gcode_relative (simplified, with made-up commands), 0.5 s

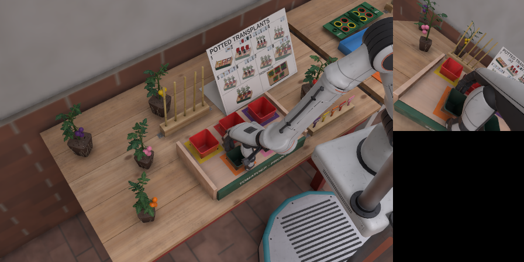R 308 394 867, 0 2 -100, 98 22 0, 86, tips 21 13 177, 34 119 178, 9 120 178, -14 57 94, -31 55 84. Base. Camera -356 825 2119, 54 -21 -82, -37 -93 0

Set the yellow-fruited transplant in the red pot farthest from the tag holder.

G91 G1 X0.6 Y0.1 Z42.4 A0.0 B0.0 C0.0 S86.1
